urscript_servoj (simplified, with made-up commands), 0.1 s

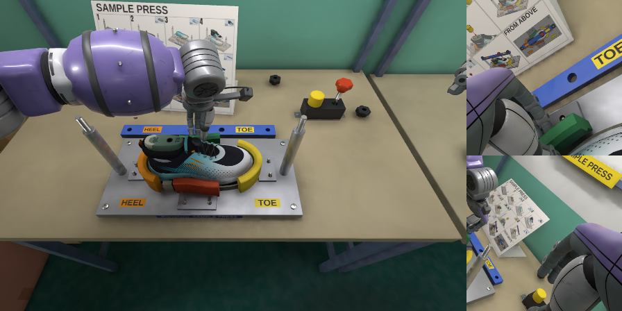R joints 121 111 -75 133 116 -49 -16, 371 -306 318, 28 19 -94, 77 55 34, 39, tips 15 20 124, 21 74 125, 4 74 125, -12 74 122. L joints 108 27 -96 97 58 -87 80, 520 79 79, -28 12 -95, -95 -18 26, 13, tips 13 -23 127, 21 -51 123, 5 -51 122, -12 -51 119. Torso joints 424. Base. Head 0 54. Camera 162 0 495, 58 0 -81, 0 -100 0
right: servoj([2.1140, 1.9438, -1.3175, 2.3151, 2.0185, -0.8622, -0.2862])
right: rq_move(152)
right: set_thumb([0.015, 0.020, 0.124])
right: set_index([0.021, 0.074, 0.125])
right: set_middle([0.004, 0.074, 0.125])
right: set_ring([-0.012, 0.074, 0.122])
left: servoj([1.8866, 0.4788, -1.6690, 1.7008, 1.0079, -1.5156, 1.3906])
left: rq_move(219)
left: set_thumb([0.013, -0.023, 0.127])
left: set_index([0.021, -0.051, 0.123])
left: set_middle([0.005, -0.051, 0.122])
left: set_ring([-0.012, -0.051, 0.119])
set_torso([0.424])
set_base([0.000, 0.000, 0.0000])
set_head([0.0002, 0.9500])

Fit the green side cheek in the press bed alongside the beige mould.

right: rq_move(151)
left: servoj([1.8791, 0.4775, -1.6718, 1.6963, 1.0012, -1.5095, 1.3905])
left: rq_move(254)
left: set_thumb([0.012, -0.030, 0.126])
left: set_index([0.020, -0.047, 0.121])
left: set_middle([0.005, -0.048, 0.120])
left: set_ring([-0.012, -0.049, 0.118])
